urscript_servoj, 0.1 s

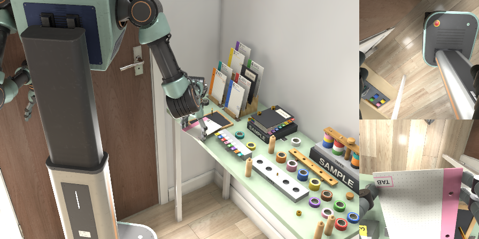R joints -21 24 96 25 -76 -51, 287 -363 30, -2 2 -100, 61 79 1, 100, tips 0 -60 146, 12 57 147, -12 58 147. L joints -53 1 136 0 -83 90, 140 242 139, -1 1 -100, -2 -100 -1, 126, tips 0 75 145, 12 -74 147, -12 -74 147. Torso joints 911. Base. Camera -1242 -590 1206, 80 15 -58, 17 -98 -2
servoj([-0.3611, 0.4219, 1.6689, 0.4343, -1.3188, -0.8834]) # right
rq_move(53) # right
set_thumb([0.000, -0.060, 0.146]) # right
set_index([0.012, 0.057, 0.147]) # right
set_middle([-0.012, 0.058, 0.147]) # right
servoj([-0.9259, 0.0234, 2.3671, 0.0047, -1.4473, 1.5675]) # left
rq_move(0) # left
set_thumb([0.000, 0.075, 0.145]) # left
set_index([0.012, -0.074, 0.147]) # left
set_middle([-0.012, -0.074, 0.147]) # left
set_torso([0.911])
set_base([0.000, 0.000, 0.0000])

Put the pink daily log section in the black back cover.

servoj([-0.3797, 0.4746, 1.7572, 0.4758, -1.3762, -0.8284]) # right
rq_move(83) # right
set_thumb([0.000, -0.045, 0.147]) # right
set_index([0.012, 0.045, 0.148]) # right
set_middle([-0.012, 0.046, 0.148]) # right
